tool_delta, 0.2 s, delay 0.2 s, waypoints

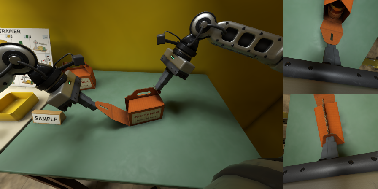R 64 251 325, -48 87 -13, -28 0 96, 0. L -164 284 259, 48 87 14, 28 0 -96, 0. Base. Head -24 42. Camera 1197, 0 67 74, 100 0 0

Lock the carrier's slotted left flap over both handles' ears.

R500500501499500501500 L591500509500501500500 B500500500 E501500
